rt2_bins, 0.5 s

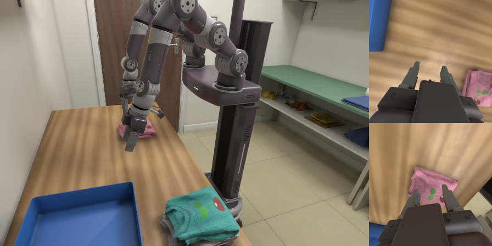R 437 -43 874, 3 10 -99, -89 -45 -7, 58. L 496 261 885, 34 -5 -94, 1 -100 5, 55. Base. Camera 571 965 1326, -34 -82 -45, -93 36 5

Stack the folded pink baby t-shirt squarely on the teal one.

0 137 118 128 138 121 190 97 135 121 118 146 136 137 106 128 128 128
